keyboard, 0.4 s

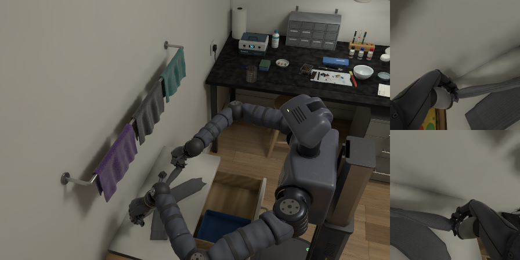R -140 1215 1078, 0 100 0, -66 0 75, 0, tips 14 50 120, 24 56 125, 4 58 125, -12 53 121, -28 55 110. L -285 1215 816, 0 100 0, 99 0 -16, 0, tips 12 -51 120, 20 -58 125, 3 -58 125, -12 -53 121, -28 -54 109. Base. Camera 1458, -4 68 74, 100 6 0

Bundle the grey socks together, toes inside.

R> d7 f19 s3 L> d7 f19 s3
